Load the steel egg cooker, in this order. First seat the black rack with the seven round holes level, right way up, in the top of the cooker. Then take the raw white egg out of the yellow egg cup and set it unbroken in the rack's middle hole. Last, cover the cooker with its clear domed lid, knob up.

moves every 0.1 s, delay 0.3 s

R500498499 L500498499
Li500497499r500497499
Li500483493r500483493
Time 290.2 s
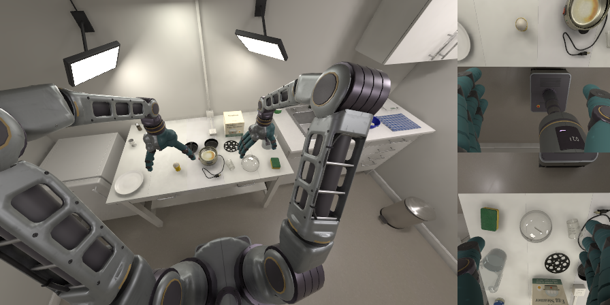C551 R546702420500600500402500482201t500381732i537616735m500616735r463616735e563549331 L415682382500600500598500519202t500620732i537383734m500383734r463383734e407539285

Li500472487r500472487
Li500462478r500462478
Li500477485r500477485
Li500481485r500481485
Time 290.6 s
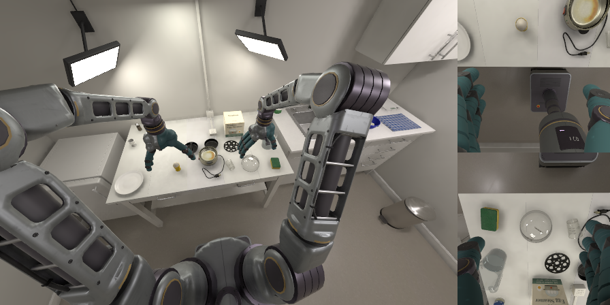C551 R546702420500600500402500482201t500381732i537616735m500616735r463616735e563549331 L415682382500600500598500519202t500620732i537368729m500383734r463368729e407539285

Li500489491r500489491
hold
Lt500499500m500501500
R491505511500501500500t500506500i500494500m500494500r500494500 L495510507t500494500m500506500
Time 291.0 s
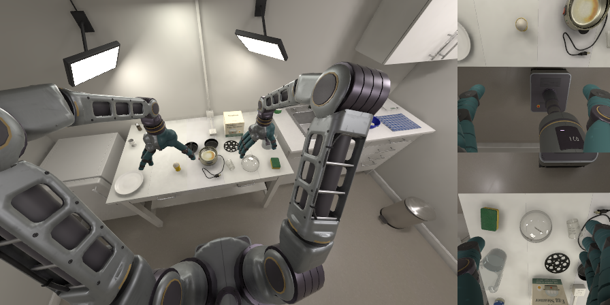C551 R546702420500600500402500482201t500381732i537616735m500616735r463616735e563549331 L415682382500600500598500519202t500620732i537340710m500383734r463340710e407539285

R477515530500504500500t500511500i500489500m500489500r500489500 L488527520t500488500m500512500
R465525546500505500500t500511500i500489500m500489500r500489500 L482543532t500489500m500512500
R461529553500505499500t500509499i500489499m500489499r500489499 L480548537t500490500m500511500
R462527551501505499500t500507499i500489499m500489499r500489499 L480546535501500500500t500493500m500511500
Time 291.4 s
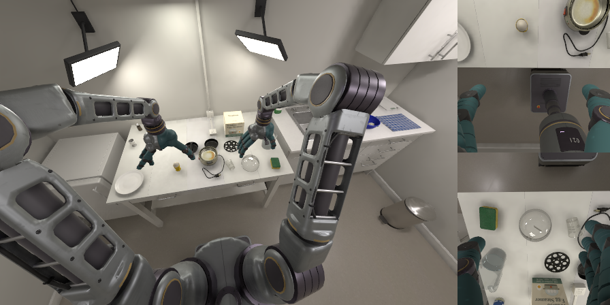C551 R542704427499600500401499484195t500386732i537610735m500610735r463610735e559553338 L413686387500600500598500518196t500614732i537336707m500390735r463336707e406542292

R463524548502506500500t500506500i500489500m500489500r500489500 L481542532t500494500m500511500
R464523546503506500500t500507500i500488500m500488500r500488500 L482540530t500494500m500511500
R463524548503505500500t500508500i500487500m500487500r500487500 L483539530t500493499m500511500
R464525548503505500500t500508500i500488500m500488500r500488500 L485535527t500492499m500511500
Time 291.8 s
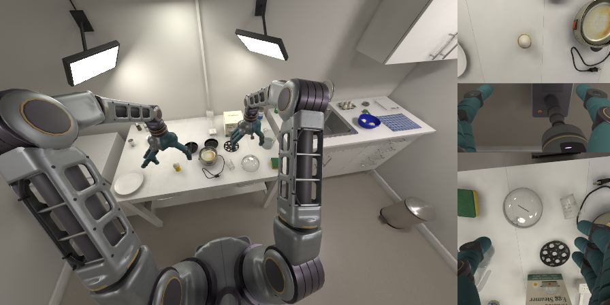C551 R527716446500600497400500492171t500397732i537596734m500596734r463596734e548571353 L406706400501600498598500518171t500603733i537336707m500404735r463336707e405555308

R466525547503505500500t500509500i500488500m500488500r500488500 L488528522t500492499m500511500e493528523
R470522541503504501500t500509499i500488500m500488500r500488500 L491519516t500492500m500511500e494522517
R475517533503503501500t500510499i500488500m500488500r500488500 L494513511t500491500m500512500
R483512524503503500500t500510500i500495500m500495500r500495500 L496507506t500491500m500512500
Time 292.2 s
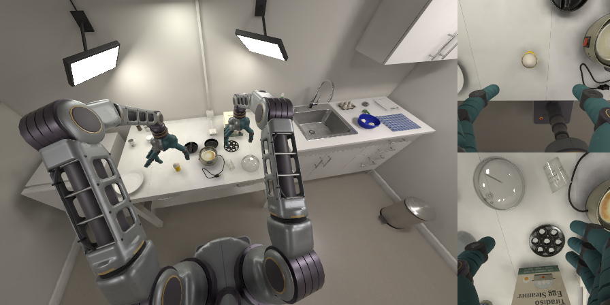C551 R513727465501600497400501500148t500405732i537581734m500581734r463581734e535594366 L400721411501600498598500518149t500595732i537336707m500417735r463336707e403568321

R488509518t500511500i500495500m500495500r500495500 L499502502t500490500m500512500
R492505511503501501500t500511500i500496500m500496500r500496500 Lt500490500m500512500
R497501504t500512500 L501498499501501500500t500490500m500512500
Rt500502500i500498500m500498500r500498500 Lt500490500m500512500
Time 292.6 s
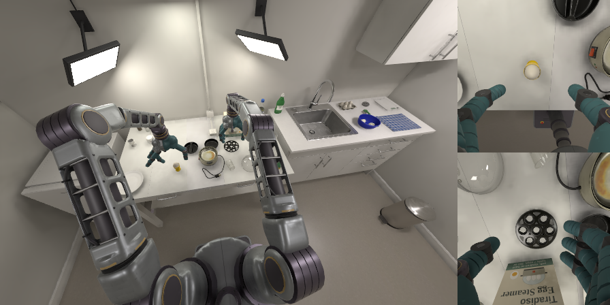C551 R504733476501600498400501504127t500416732i537572734m500572734r463572734e528615372 L398726415500600499598500518125t500585732i537336707m500431735r463336707e402572324

Rt500507500i500495500m500495500r500495500 Lt500490500m500512500
R501498499501500500500t500502500i500499500m500499500r500499500 Lt500490500m500512500
Rt500505500 Lt500490500m500512500
Rt500505500i500499500m500499500r500499500 Lt500488500m500512500
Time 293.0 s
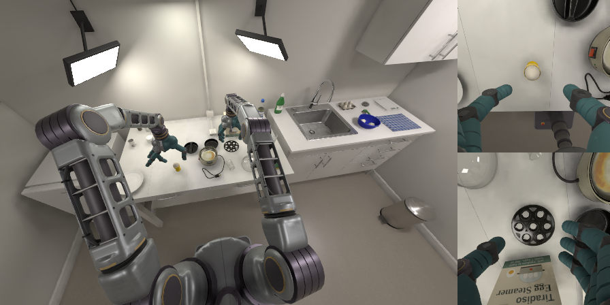C551 R503734478500600499400500504115t500424732i537568734m500568734r463568734e528616373 L398726415500600500598500517101t500574732i537336707m500445735r463336707e402572324

Rt500502500i500501500m500501500r500501500 Lt500488500m500513500
Rt500501500 Lt500488500m500505500
R502497497 L501496498t500488500m500505500
R502497497i500501500m500501500r500501500 L501496498t500488500
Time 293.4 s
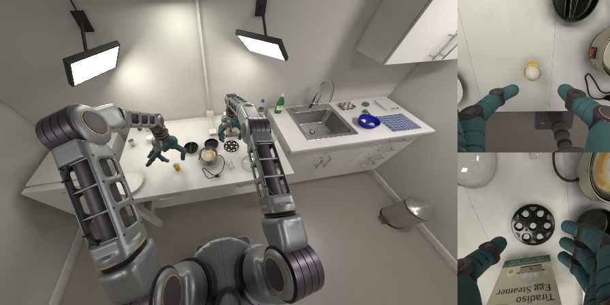C551 R503734478500600500400500505108t500430732i537566734m500566734r463566734e527616372 L398726415500600500598500517074t500562732i537336707m500460735r463336707e402572324

R502497497 L501496498t500488500
Lt500488500
R501498498 Lt500499500m500502500
Lt500496499i500502502m500509498r500502502
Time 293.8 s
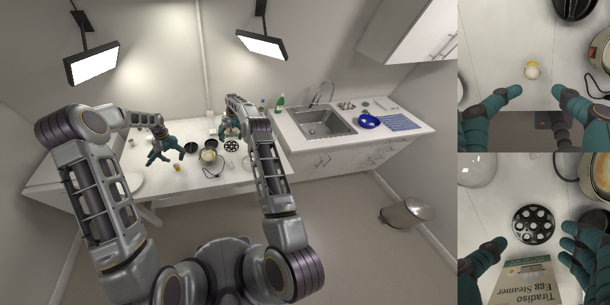C551 R503734478500600500400500505109t500430732i537567734m500567734r463567734e528615372 L398725415500600500598500517056t500549732i537336707m500464735r463336707e402571324

R501501498 Lt500497500i500500499m500501500r500500499
R500517499 Lt500495500m500498500
R499534499 Lt500495500i500499499r500499499
R499541499 Lt500498499i500496497m500502499r500496497
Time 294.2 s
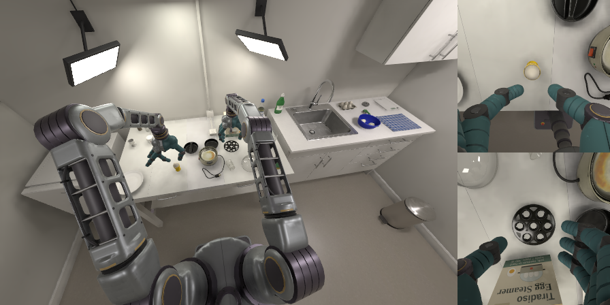C551 R503734478500600500400500505109t500430732i537567734m500567734r463567734e528615372 L398725415500600500598500517045t500543732i537337707m500470734r463337707e402571324

R499535499 Lt500494498i500499499m500512497r500499499
R500524499 Lt500498500i500496496m500499500r500496496
R500517497
R501511498 Li500497497r500497497
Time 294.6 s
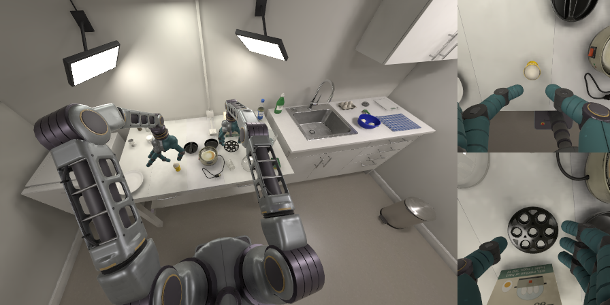C551 R503748478500600499400500505109t500430732i537567734m500567734r463567734e527626374 L398725415500600500598500517041t500538731i537338709m500469733r463338709e402571323

R501508498
hold
hold
R500497498
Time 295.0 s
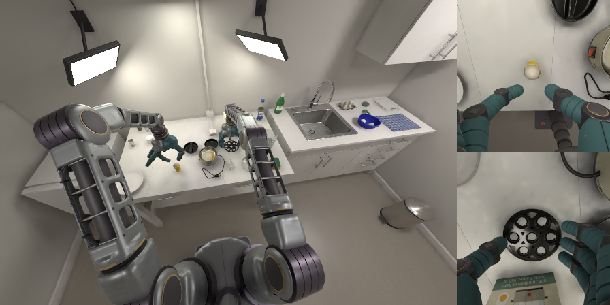C551 R503755478500600499400500505109t500430732i537567734m500567734r463567734e526630375 L398725415500600500598500517044t500537732i537336707m500466734r463336707e402571324

hold
hold
hold
R501499498
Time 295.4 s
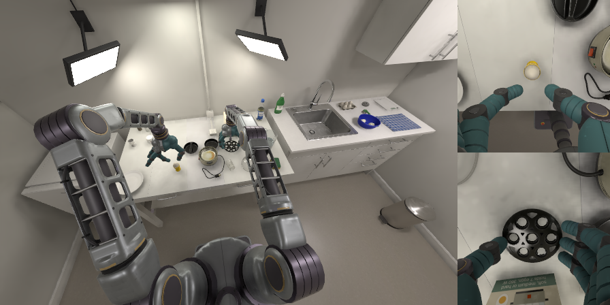C551 R502755478500600500400500505109t500430732i537567734m500567734r463567734e526630375 L398725415500600500598500517044t500537732i537336706m500465734r463336706e402571324

R501501498
R501502498
R501503498
R501502498
R501502498
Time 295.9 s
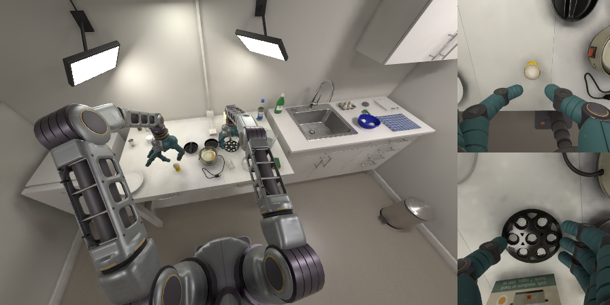C551 R503756478500600500400500505109t500430732i537567734m500567734r463567734e526631375 L398725415500600500598500517044t500537732i537336706m500465734r463336706e402571324

R501502498
hold
R501498497
hold
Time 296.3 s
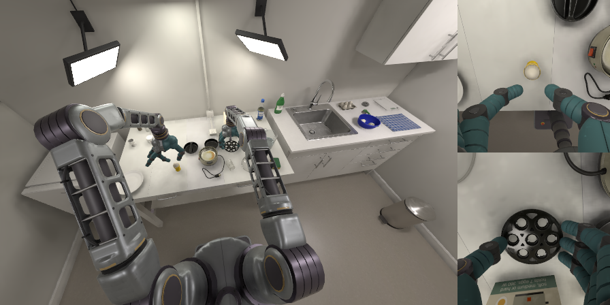C551 R503757479500600500400500505109t500430732i537567734m500567734r463567734e526632375 L398725415500600500598500517044t500537732i537336706m500465734r463336706e402571324

Rm500501501
hold
hold
hold
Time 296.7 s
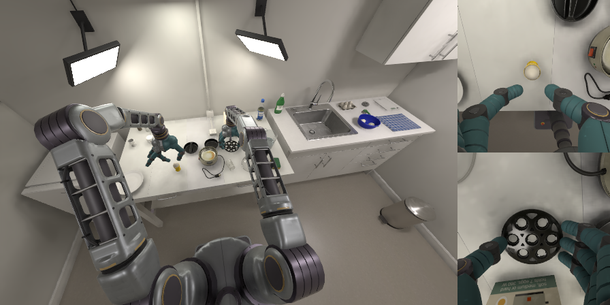C551 R503757478500600500400500505110t500430732i537567734m500568735r463567734e526631375 L398725415500600500598500517044t500537732i537336706m500465734r463336706e402571324

Rt500517500i500512500m500488500r500512500
hold
Rt500515500i500512500r500512500
Ri500510500m500495500r500510500
Ri500508500r500508500
Rt500508499i500507500r500507500
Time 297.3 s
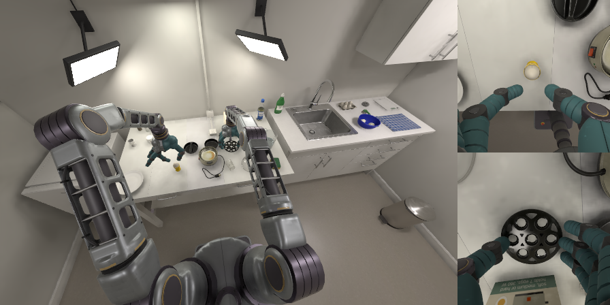C551 R503756479500600500400500505099t500437732i537577735m500564735r463577735e527631375 L398725415500600500598500517044t500537732i537336706m500465734r463336706e402571324

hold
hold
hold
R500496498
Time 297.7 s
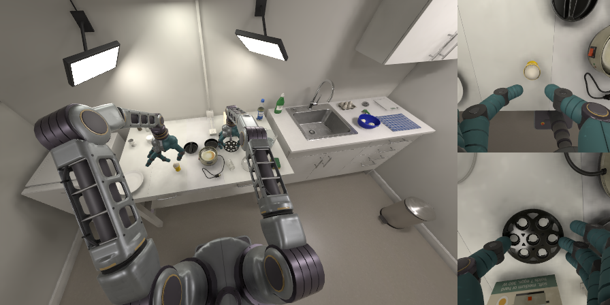C551 R503756479500600500400500505099t500438733i537587735m500565735r463587735e527631375 L398725415500600500598500517044t500537732i537336706m500465734r463336706e402571324

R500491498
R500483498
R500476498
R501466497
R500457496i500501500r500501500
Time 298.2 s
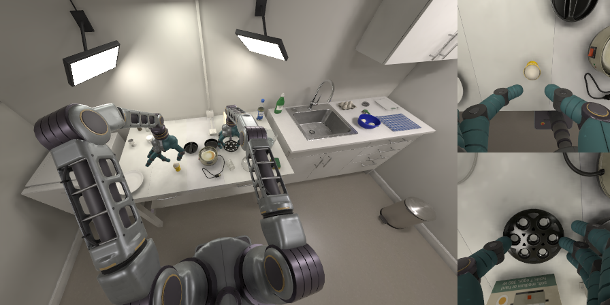C551 R503754478500600500400500505099t500439732i537587735m500566735r463587735e527629374 L398725415500600500598500517044t500537732i537336706m500465734r463336706e402571324

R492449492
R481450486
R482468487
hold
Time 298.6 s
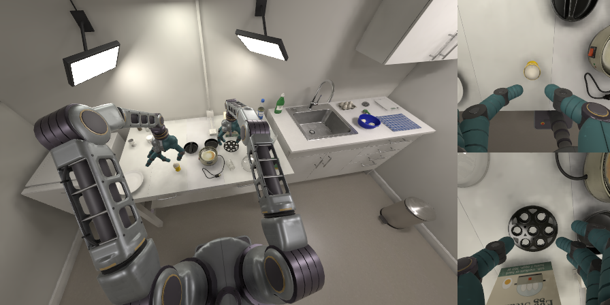C551 R501739478500600501400500505086t500445732i537588735m500559735r463588735e527616372 L398725415500600500598500517044t500537732i537336706m500465734r463336706e402571324

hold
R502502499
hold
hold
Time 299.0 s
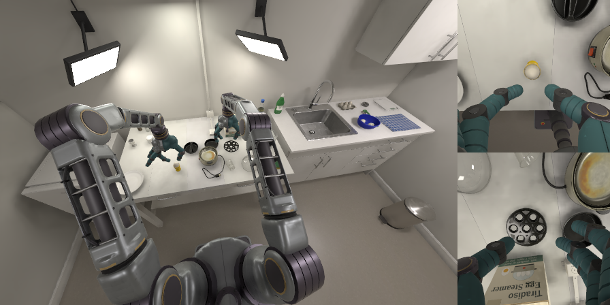C551 R497731475500600500400500505085t500445732i537588735m500559735r463588735e526609371 L398725415500600500598500517044t500537732i537336706m500465734r463336706e402571324

R508512502t500484500i500480500m500509500r500480500
R515528507
R517540508t500486500
R511538506
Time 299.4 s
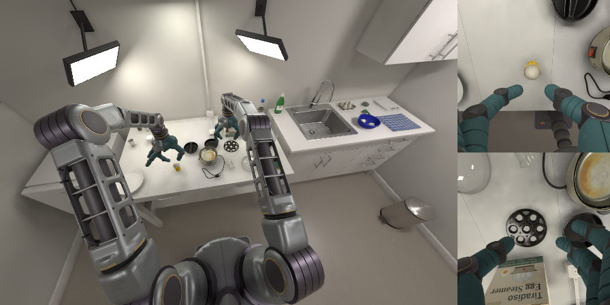C551 R497732476500600500400500504088t500443732i537585735m500560735r463585735e526611371 L398725415500600500598500517044t500537732i537336706m500465734r463336706e402571324

R506531501
R502524498
R501517498
R501513499
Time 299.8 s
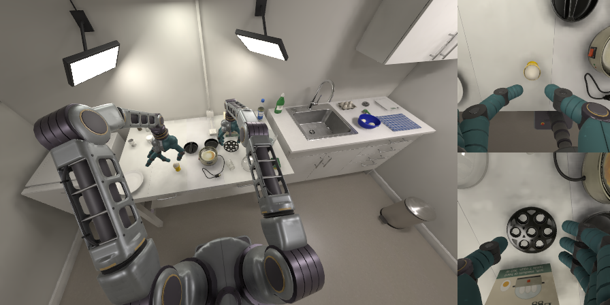C551 R502748478500600499400500505109t500430732i537568735m500567735r463568735e527626374 L398725415500600500598500517044t500537732i537336706m500465734r463336706e402571323

R501509499
R501507498
R501502498
hold
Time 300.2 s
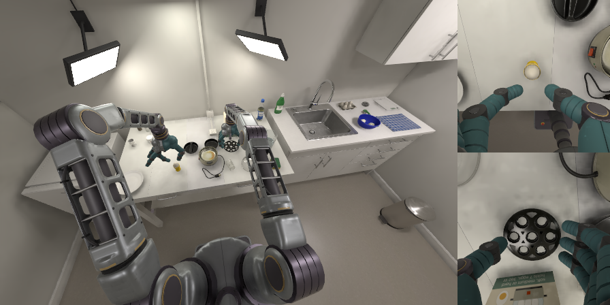C551 R502754478500600499400500505109t500430732i537568735m500568735r463568735e526630375 L398725415500600500598500517044t500537732i537336706m500465734r463336706e402571324

hold
hold
hold
R500499498
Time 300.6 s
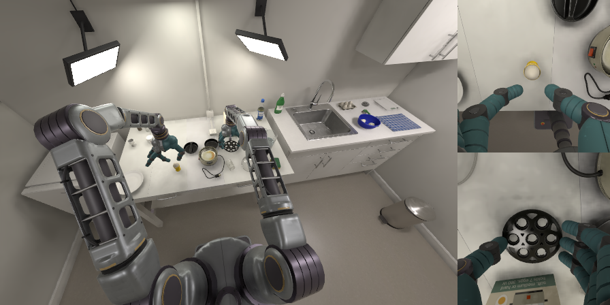C551 R502755478500600500400500505109t500430732i537568735m500568735r463568735e527630375 L398725415500600500598500517044t500537732i537336706m500465734r463336706e402571324

R500499497
hold
hold
hold
hold
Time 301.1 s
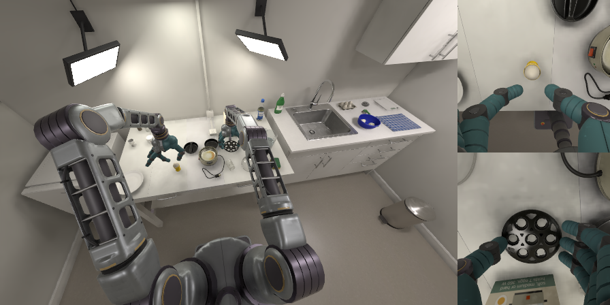C551 R502756478500600500400500505109t500430732i537568735m500568735r463568735e526630375 L398725415500600500598500517044t500537732i537336706m500465734r463336706e402571324

R501499498
R501501499
R501503499
R502504499
R502503499
R501498497
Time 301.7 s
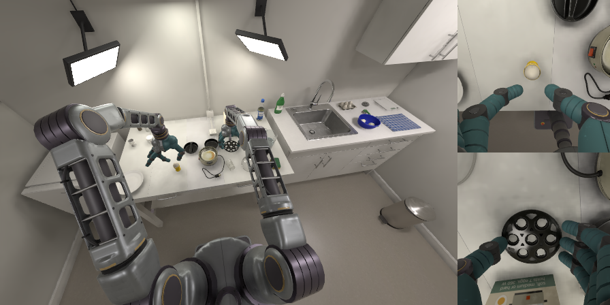C551 R502756478500600500400500505109t500430732i537568735m500568735r463568735e526632375 L398725415500600500598500517044t500537732i537336706m500465734r463336706e402571324

hold
Rm500500499
hold
R501498498
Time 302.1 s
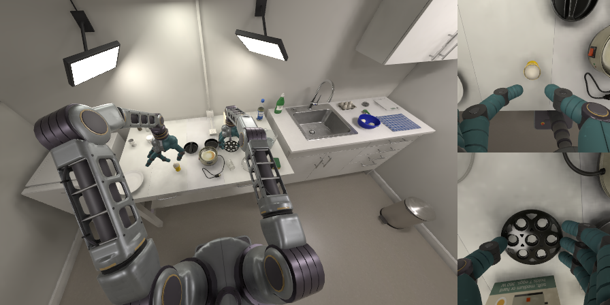C551 R502757478500600500400500505110t500430732i537568735m500568735r463568735e526631375 L398725415500600500598500517044t500537732i537336706m500465734r463336706e402571324

hold
Ri500504500m500499501r500504500
Rt500503500i500512499m500491500r500512499
Rt500517500i500512500r500512500
Ri500512499m500489499r500512499
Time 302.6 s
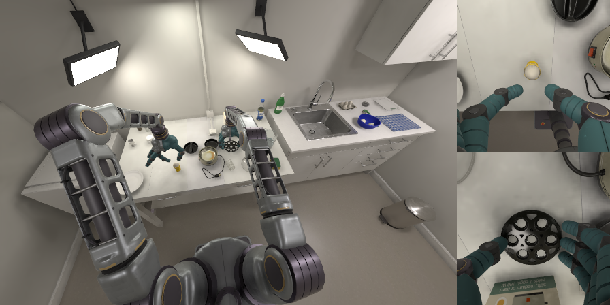C551 R502757478500600500400500505110t500430732i537569735m500568734r463569735e526631375 L398725415500600500598500517044t500537732i537336706m500465734r463336706e402571324

Ri500509500m500489500r500509500
Ri500507500r500507500
Ri500505500m500487499r500505500
Rt500508499i500503500r500503500
